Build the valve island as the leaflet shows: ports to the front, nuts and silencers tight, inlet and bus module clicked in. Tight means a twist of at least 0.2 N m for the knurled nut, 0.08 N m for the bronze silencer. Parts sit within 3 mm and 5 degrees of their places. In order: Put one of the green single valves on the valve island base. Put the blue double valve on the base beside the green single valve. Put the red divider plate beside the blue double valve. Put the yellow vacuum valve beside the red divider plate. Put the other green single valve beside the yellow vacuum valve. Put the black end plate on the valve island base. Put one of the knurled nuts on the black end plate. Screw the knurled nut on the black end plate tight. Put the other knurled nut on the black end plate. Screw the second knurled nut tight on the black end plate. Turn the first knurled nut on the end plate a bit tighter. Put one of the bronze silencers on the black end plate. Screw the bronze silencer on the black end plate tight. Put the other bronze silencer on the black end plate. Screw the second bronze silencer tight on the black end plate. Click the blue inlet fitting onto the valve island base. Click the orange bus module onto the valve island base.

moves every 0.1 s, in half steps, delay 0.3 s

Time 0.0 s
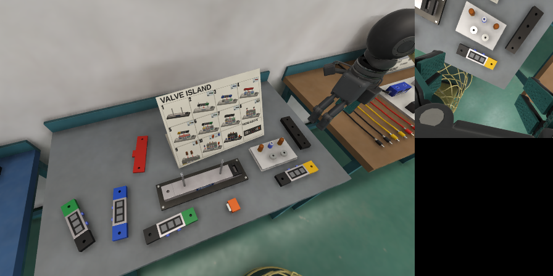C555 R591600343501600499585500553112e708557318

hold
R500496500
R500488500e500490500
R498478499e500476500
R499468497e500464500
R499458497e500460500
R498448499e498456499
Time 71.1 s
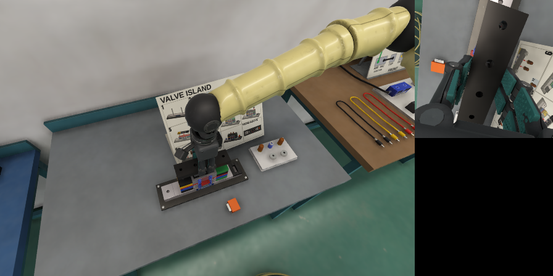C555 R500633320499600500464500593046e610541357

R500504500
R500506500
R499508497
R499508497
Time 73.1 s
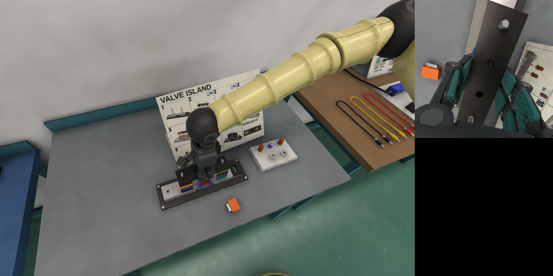C555 R499644320500600500464500593046e607545358

hold
hold
R506482501
R519462506500502500471
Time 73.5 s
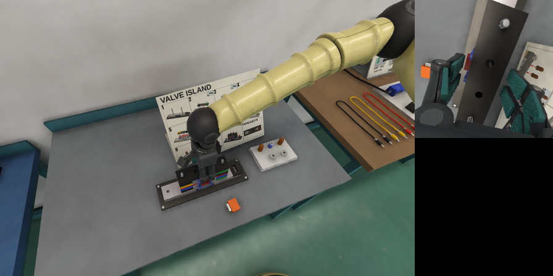C555 R500645320499600499464500593068e607546358

R550454518
R581460530501504498500e598508508
R603474537501504498500
R609490543500506500500
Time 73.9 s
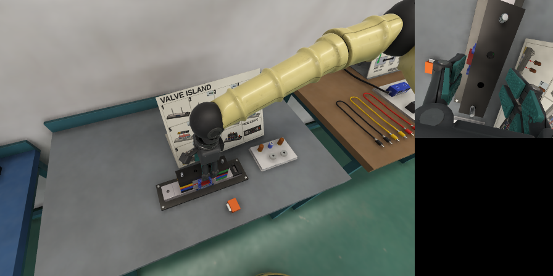C555 R503639321499600499464500593056e611544358

R611504542
R611516542501504498500
R610526541502506496500e621568486
R605536541499506497500
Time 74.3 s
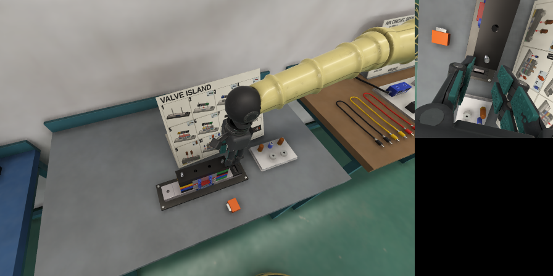C555 R525635330498600500468500595039e636548359

R603546540499504497500
R602550539501504498500
R596554536501504498500
R588554532501504498500
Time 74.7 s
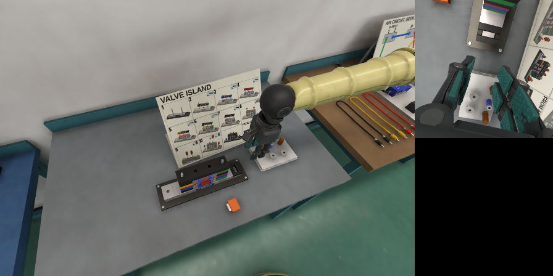C555 R548641339499600499471500596039e663562356

R565544524
R542528516501502498500
R519514508
hold
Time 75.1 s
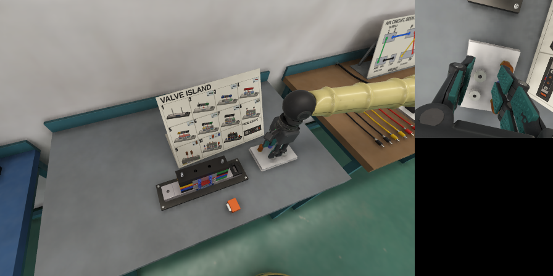C555 R568652346499600499474500596039e686578347

hold
hold
R502514496
R503530495
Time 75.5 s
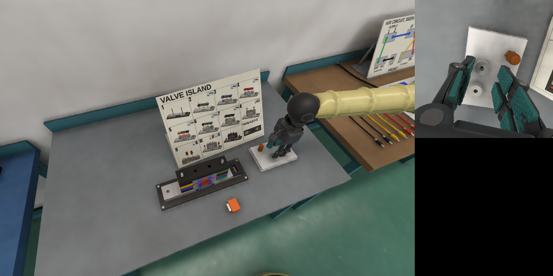C555 R572655348499600500474500597039e691582344

R502536496
R501536498
R501534498
R499528497
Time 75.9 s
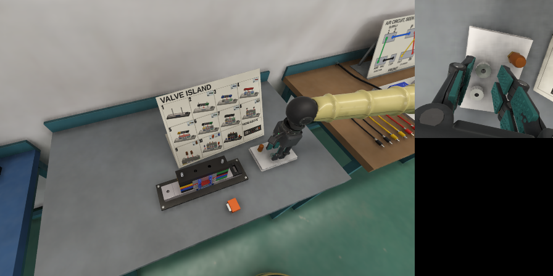C555 R572659347500600500474500597039e691582344

R498516499
hold
hold
R501498498500500500461
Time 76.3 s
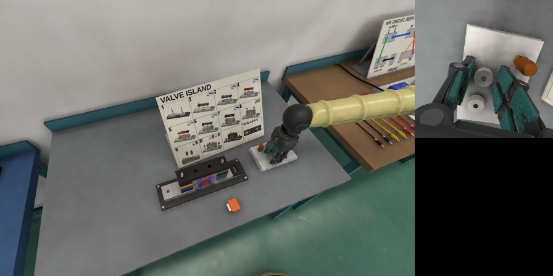C555 R572666347500600500474500597039e690581345

hold
hold
hold
hold
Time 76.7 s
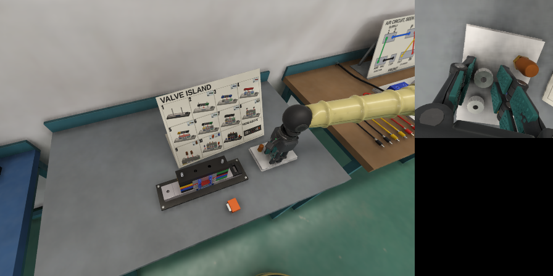C555 R572666347500600500474500597029e690581345

hold
R495476497500494500500
R488450493501484498500
R468426487503456499500
R448414479500426500500
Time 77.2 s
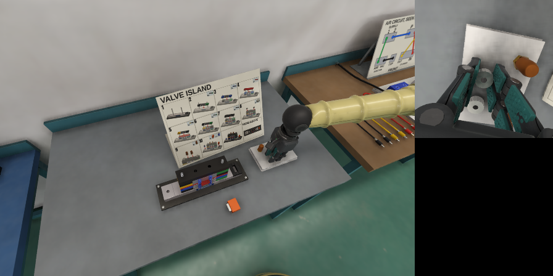C555 R572666347500600500474500596023e690581345

R435416476501408498500
R432426474501402498500
R430438474500402500500
R430446474500402500500
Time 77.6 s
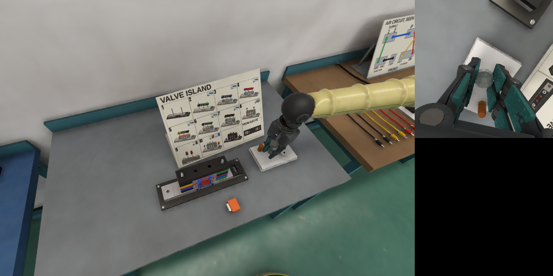C555 R564650344500600500437500578023e685577348

R430454474500400500500e422446522
R430460474500400500500e426456519
R430470474502400501500
R431478472502400501500
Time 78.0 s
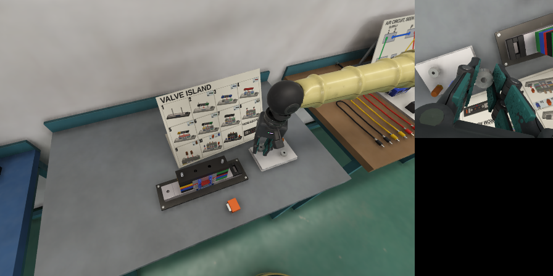C555 R549637339500600500401500514023e669564354

R431488472500400500500
R431494472500400500500e423472508
R433498473499400502500
R436502475499406502500
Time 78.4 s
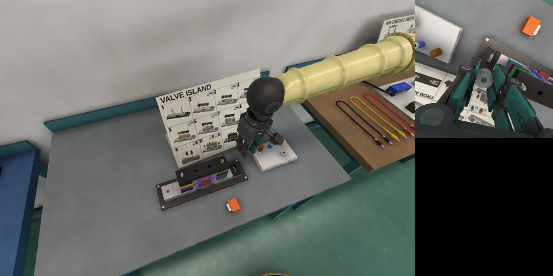C555 R534631333501600501418501442023e651553358

R448506479501424503500
R465510485502448501500e462498502
R483506493500474500500
R495502497500492500500
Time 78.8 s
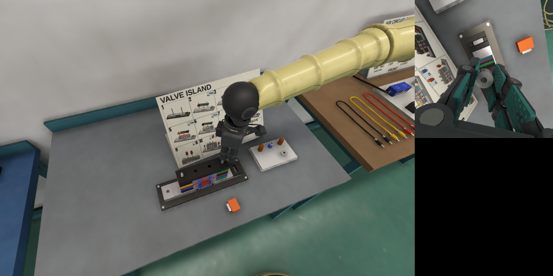C555 R519632328500600500477500403023e634547359

hold
hold
R501504498500476500500
R500510500500456500500
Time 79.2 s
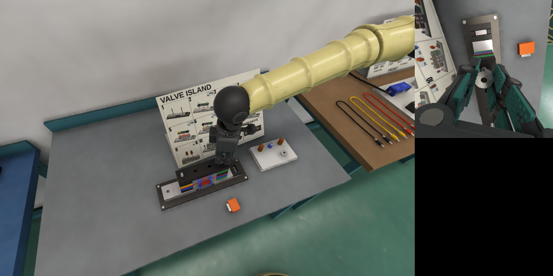C555 R516633326500600500494500400023e628546359

R500512500500468500500
R500510500
R501510498
R501510498
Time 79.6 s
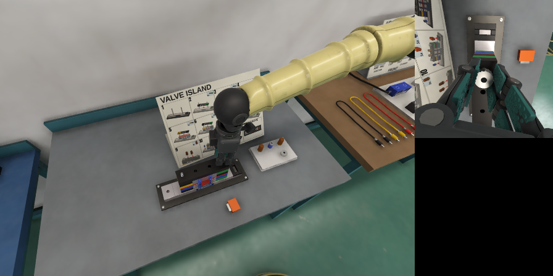C555 R516634326500600500514500401023e628547359

hold
R498500499
hold
hold
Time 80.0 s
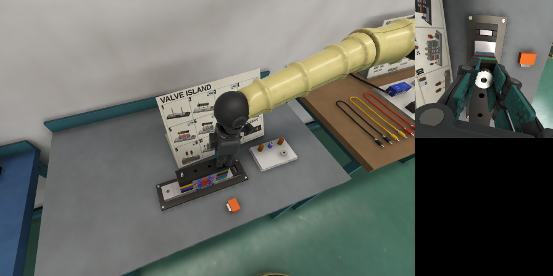C555 R516637326500600500515500401023e628547359

R500506500
R500512500500506500500
R500508500500540500500e499508502
R500502500499580502500e500506500
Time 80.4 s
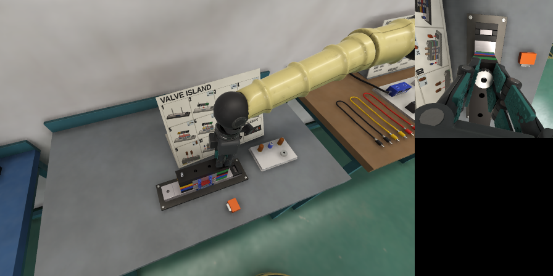C555 R516637326500600500515500401023e628547359

R500502500499600502500
R500502500500602500500e498494499
R498502499500602500500
R498502499499602502500e496496498
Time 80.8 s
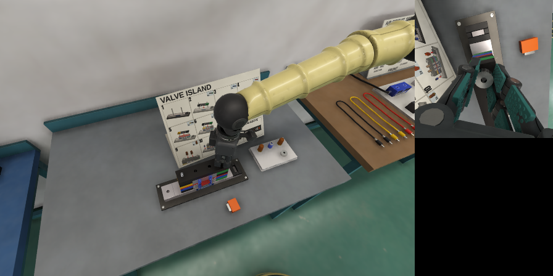C555 R516638326500600500475500403023e628548360

R500502500499602502500
R500502500497604501500e503498499
R500502500497604501500
R500502500499602502500e496498498
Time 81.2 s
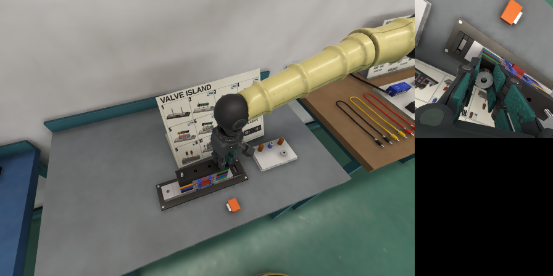C555 R516638326500600500415500448023e627547359

R500502500500602500500
R499502502499602502500e496498498
R500502500499602502500
R500502500499602502500e496498498
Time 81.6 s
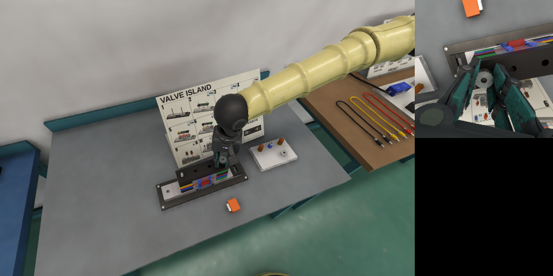C555 R516638326500600500403500522023e627545359

R500502500499604502500
R500502500499604502500e501494498
R500502500500602500500
R500502500498602499500e496494498
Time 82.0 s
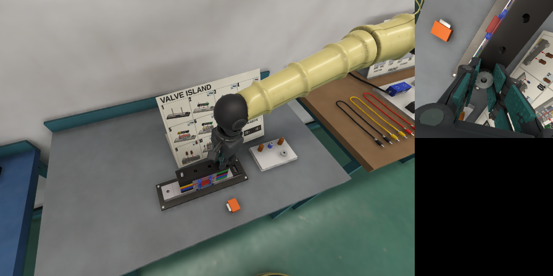C555 R516638326500600500446500584023e626544359

R500502500497602501500
R500502500499602502500e496496498
R500502500500602500500
R500502500498602499500e496494498
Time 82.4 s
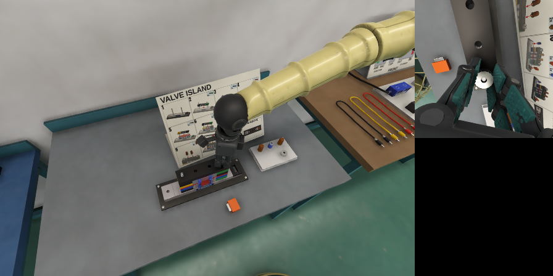C555 R516638326500600500521500598023e626542358

R500502500497602501500
R500502500499602502500e496496498
R500502500499604502500
R500502500497604501500e499492497
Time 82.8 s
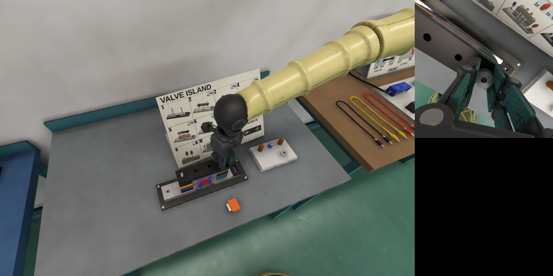C555 R516638326500600500583500556023e625540358

R500502500497602501500
R500502500499602502500e497492496
R498502499500602500500
R498502499500592500500e496494498
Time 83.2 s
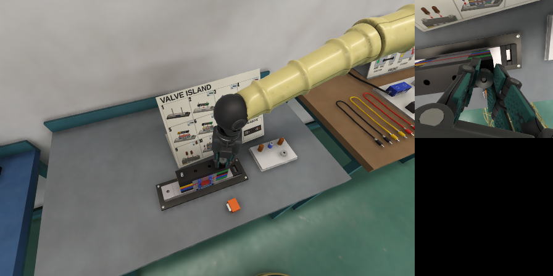C555 R516638326500600500598500482023e625538357

R500502500499556502500
hold
R500502500500502500500
hold
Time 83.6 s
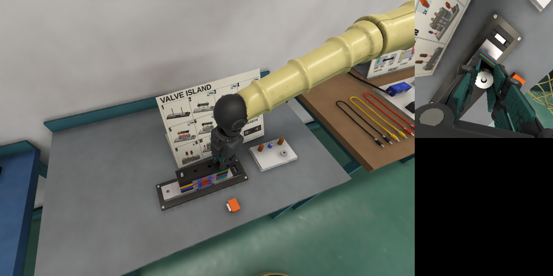C555 R516638326500600500564500423022e624536356

R498502499500500500510
hold
hold
hold
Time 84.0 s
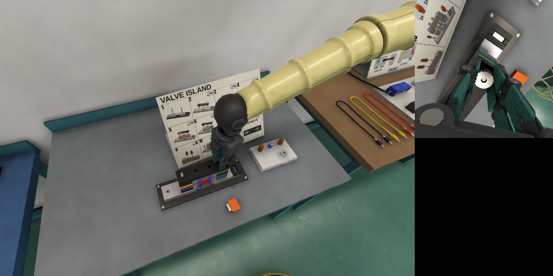C555 R516639326500600500561500421023e624536356

R501498498502490501500
R501498498502454501500
R500498500500418500500e503510504
R500500500501402498500
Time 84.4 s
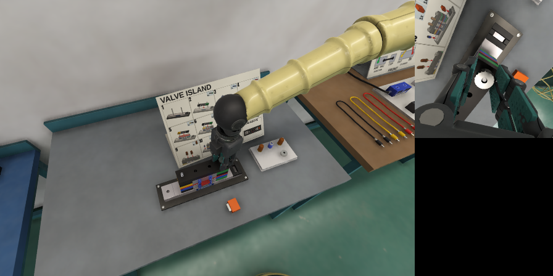C555 R516639326500600500561500421033e624536356

R500500500503400499500e503512504
R499498497502400501500
R499498497500400500500e503514504
R499498497501400498500
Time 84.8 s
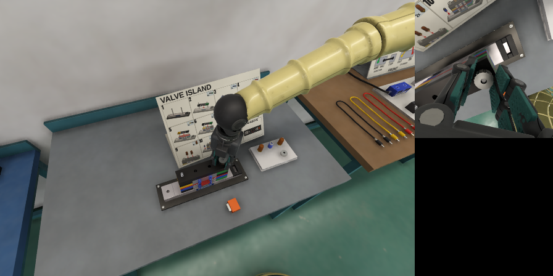C555 R516639327500600500595500470033e624537357

R500500500501400498500e503510504
R500500500500400500500
R501500498502400501500e505510503
R499498497502400501500
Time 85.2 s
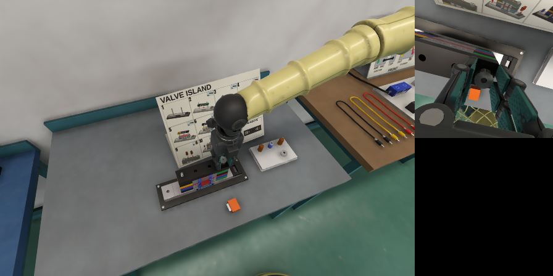C555 R516639326500600500590500544033e625539357

R498498499501400498500e503510504
R500498500501400498500
R500500500502400501500e504510502
R500498500502400501500
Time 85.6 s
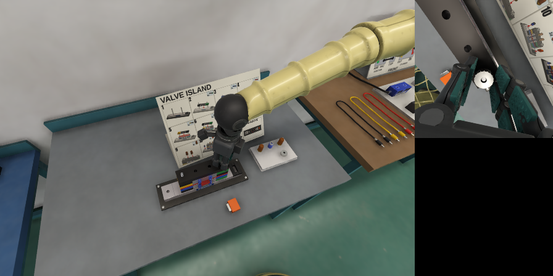C555 R516638326500600500535500594033e626541358

R501498498500400500500e502508501
R499498497501400498500
R498500499503400499500e501510503
R498500499502400501500
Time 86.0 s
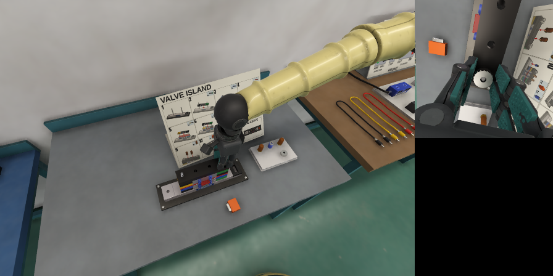C555 R516638327500600500461500592033e626543358

R501500498500400500500
R501498498500402500500e504508502
R499498497502400501500
R500500500502400501500e504510502
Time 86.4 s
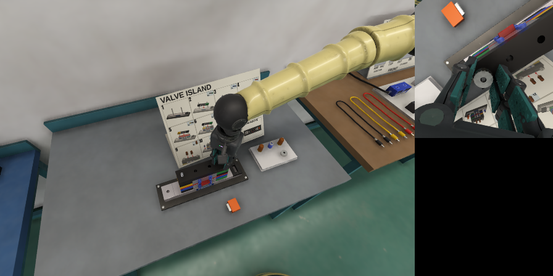C555 R516638326500600500409500540033e627545359

R500498500501400498500
R500500500501400498500e501508503
R499500497502400501500
R501500498502400501500e502510501
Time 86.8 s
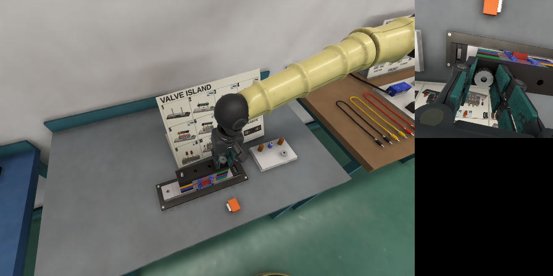C555 R516638326500600500406500467033e627546359

R500498500501400498500
R500498500501402498500
R498498499500410500500e504506502
R499498497500440500500
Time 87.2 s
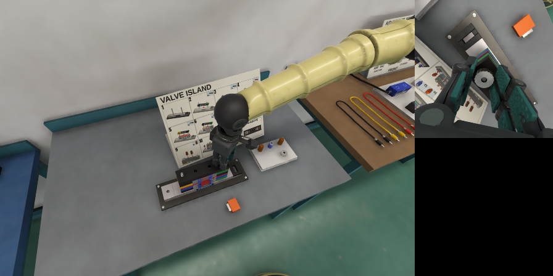C555 R516638326500600500454500411033e627547359

R501500498500470500468
R500500500500488500500
hold
hold
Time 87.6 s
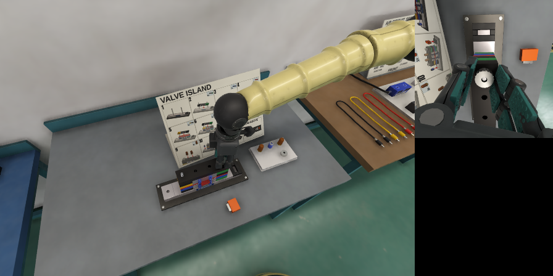C555 R516638326500600500508500400033e628548360

R500498500500514500500
R500498500500552500500e500500500
R500498500500586500500
R500498500500600500500e498496499
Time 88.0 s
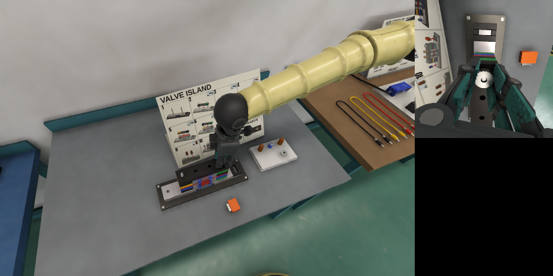C555 R516638326500600500510500400023e628548360

R500498500500604500500
R500498500499604502500
R500498500499604502500e501496498
R500498500500604500500
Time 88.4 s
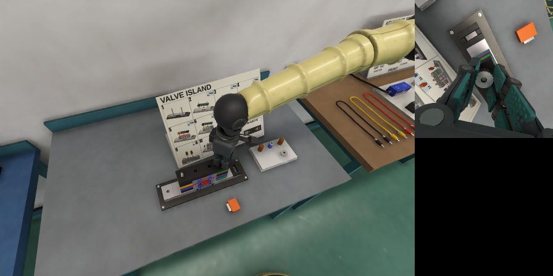C555 R516638326500600500450500414023e627548359

R500498500500602500500e498498499
R500498500499602502500
R500498500499602502500
R500498500499602502500e501494498
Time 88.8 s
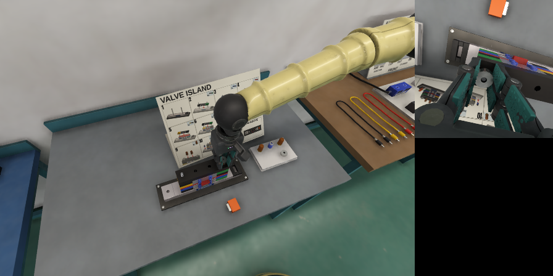C555 R516638326500600500403500474023e627546359

R500498500500602500500
R500498500497602501500e501494498
R500498500499604502500
R500498500500604500500e498494499
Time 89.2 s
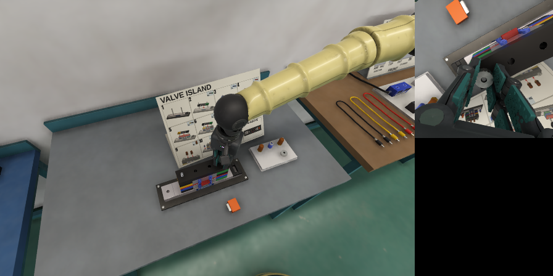C555 R516638326500600500413500549023e627545359

R500498500498602499500
R500498500497602501500e501494498
R500498500499602502500
R500498500500602500500e498494499
